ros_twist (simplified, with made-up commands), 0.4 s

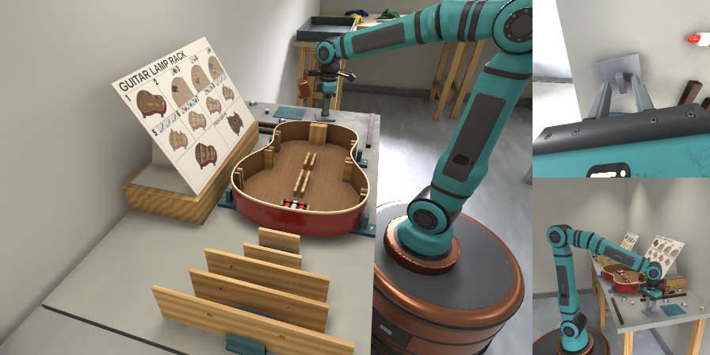R 399 -357 25, 0 0 -100, 2 100 0, 34. Camera 635 788 549, 0 -80 -60, -100 1 -2

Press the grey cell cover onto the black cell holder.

twist: {linear: {x: 0.000, y: 0.000, z: -0.015}, angular: {x: 0.00, y: 0.00, z: 0.00}}
gripper: {position: 0.034}
